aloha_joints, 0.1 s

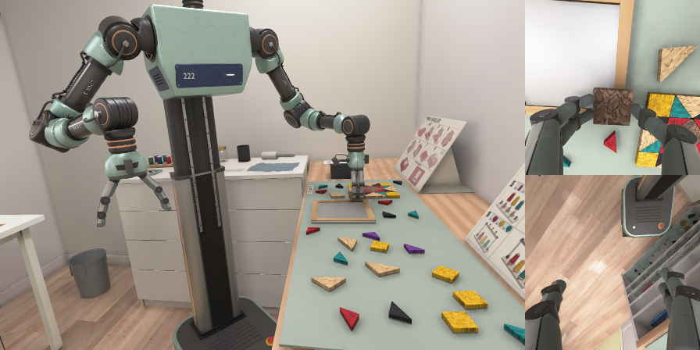R joints -24 39 134 36 -101 -64, 285 -317 163, 0 0 -100, 0 100 0, 126, tips 0 -75 146, 12 74 147, -12 74 147. L joints -12 34 101 33 -87 -39, 357 401 56, 0 0 -100, -71 70 0, 50, tips 0 34 145, 12 -33 146, -12 -33 146. Torso joints 871. Base. Camera 1026 -420 390, -82 53 -24, 56 83 -8
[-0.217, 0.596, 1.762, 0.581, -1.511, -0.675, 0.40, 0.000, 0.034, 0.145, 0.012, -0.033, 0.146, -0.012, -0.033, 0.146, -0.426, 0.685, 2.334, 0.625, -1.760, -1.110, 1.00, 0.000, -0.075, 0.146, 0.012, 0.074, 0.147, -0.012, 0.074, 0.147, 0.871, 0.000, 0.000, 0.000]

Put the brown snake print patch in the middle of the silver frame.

[-0.202, 0.532, 1.782, 0.520, -1.551, -0.841, 0.28, 0.000, 0.026, 0.144, 0.012, -0.026, 0.145, -0.012, -0.026, 0.145, -0.426, 0.686, 2.334, 0.625, -1.759, -1.110, 1.00, 0.000, -0.075, 0.146, 0.012, 0.074, 0.147, -0.012, 0.074, 0.147, 0.871, 0.000, 0.000, 0.000]
